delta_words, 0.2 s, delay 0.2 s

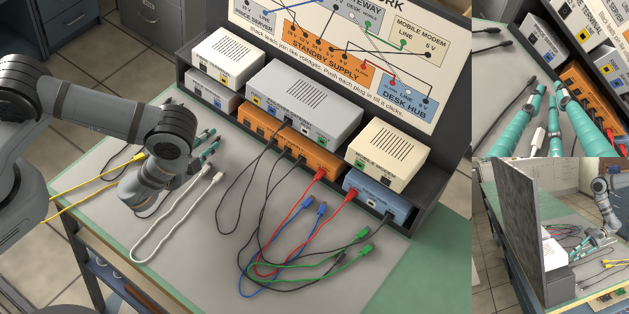R -24 1214 974, 52 34 79, 19 -94 28, 28. Base. Camera 1257, 3 80 60, 100 -4 0

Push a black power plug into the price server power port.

R right 9 down 8 away 13 tipaway 0
